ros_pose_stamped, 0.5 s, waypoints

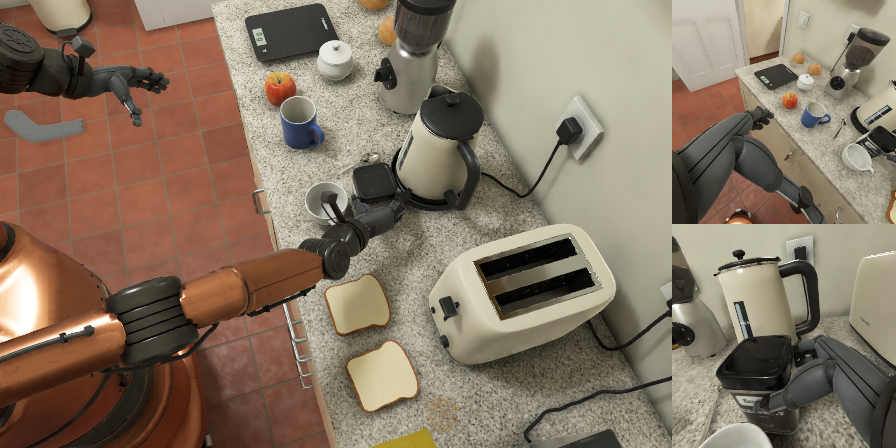R 748 59 79, 23 82 -52, 96 -27 0, 69, tips 12 0 105, 17 83 105, 3 82 106, -11 83 102. L 403 229 275, 62 -49 -61, -32 -87 37, 81, tips 13 31 89, 18 -110 90, 3 -111 91, -11 -111 87. Camera 505 -387 921, 16 43 -89, 95 -30 3
right_pose: {position: {x: 0.7485, y: 0.0587, z: 0.0790}, orientation: {x: -0.694, y: -0.527, z: -0.392, w: 0.295}}
right_gripper: {position: 0.0695}
right_thumb: {thumb_x: 0.0124, thumb_y: 0.0001, thumb_z: 0.1054}
right_index: {index_x: 0.0172, index_y: 0.0827, index_z: 0.1054}
right_middle: {middle_x: 0.0035, middle_y: 0.0815, middle_z: 0.1057}
right_ring: {ring_x: -0.0106, ring_y: 0.0827, ring_z: 0.1021}
left_pose: {position: {x: 0.4026, y: 0.2294, z: 0.2751}, orientation: {x: 0.894, y: -0.081, z: 0.370, w: 0.240}}
left_gripper: {position: 0.0806}
left_thumb: {thumb_x: 0.0125, thumb_y: 0.0313, thumb_z: 0.0890}
left_index: {index_x: 0.0178, index_y: -0.1099, index_z: 0.0896}
left_middle: {middle_x: 0.0032, middle_y: -0.1107, middle_z: 0.0912}
left_ring: {ring_x: -0.0108, ring_y: -0.1111, ring_z: 0.0874}

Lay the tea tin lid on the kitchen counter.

right_pose: {position: {x: 0.7490, y: 0.0578, z: 0.0797}, orientation: {x: -0.695, y: -0.527, z: -0.391, w: 0.294}}
right_gripper: {position: 0.0516}
right_thumb: {thumb_x: 0.0176, thumb_y: 0.0627, thumb_z: 0.0866}
right_index: {index_x: 0.0171, index_y: 0.0453, index_z: 0.1035}
right_middle: {middle_x: 0.0034, middle_y: 0.0534, middle_z: 0.1007}
right_ring: {ring_x: -0.0097, ring_y: 0.0710, ring_z: 0.1023}
left_pose: {position: {x: 0.4026, y: 0.2293, z: 0.2756}, orientation: {x: 0.894, y: -0.081, z: 0.370, w: 0.239}}
left_thumb: {thumb_x: 0.0126, thumb_y: 0.0309, thumb_z: 0.0895}
left_index: {index_x: 0.0177, index_y: -0.1105, index_z: 0.0893}
left_middle: {middle_x: 0.0033, middle_y: -0.1109, middle_z: 0.0911}
left_ring: {ring_x: -0.0106, ring_y: -0.1106, ring_z: 0.0879}
